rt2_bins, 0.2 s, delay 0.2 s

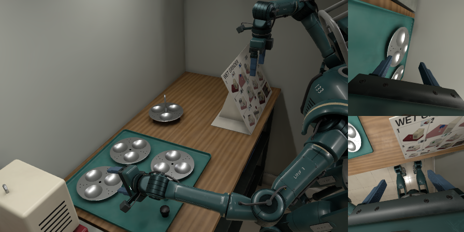R 352 -16 326, 0 0 -100, 0 -100 0, 110. L 653 536 90, 91 -13 -40, 40 -6 92, 72. Base. Camera 113 1049 809, 42 -72 -55, -88 -48 -5

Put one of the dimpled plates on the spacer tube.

0 128 128 128 128 128 128 0 134 126 117 127 129 129 88 128 128 128
